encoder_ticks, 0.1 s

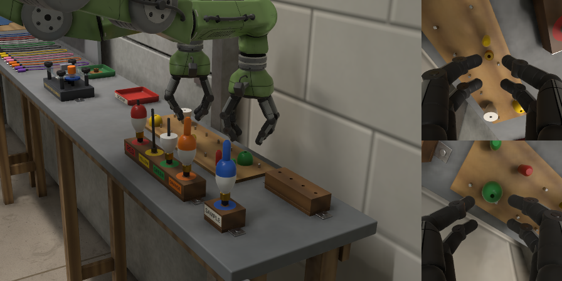R joints -14 34 26 26 147 104 35, 625 -59 63, -1 -1 -100, -60 80 0, 42, tips 18 -29 147, 18 29 147, -18 29 147, -18 -29 147. L joints -13 11 38 50 136 124 122, 560 93 80, -1 1 -100, -89 45 1, 24, tips 19 20 146, 18 -20 147, -18 -21 146, -18 21 147. Torso joints 848. Base. Camera -74 -1001 500, 50 79 -36, 85 -53 2
1884,2440,2341,2338,3721,3232,2442,42,18,-29,147,18,29,147,-18,29,147,-18,-29,147,1905,2174,2482,2620,3599,3461,3441,24,19,20,146,18,-20,147,-18,-21,146,-18,21,147,848,0,0,2048

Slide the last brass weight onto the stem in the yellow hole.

1881,2447,2329,2338,3729,3219,2451,42,18,-29,147,18,29,147,-18,29,146,-18,-29,147,1923,2202,2442,2602,3632,3405,3423,24,19,20,146,18,-20,147,-18,-21,146,-18,21,147,848,0,0,2048
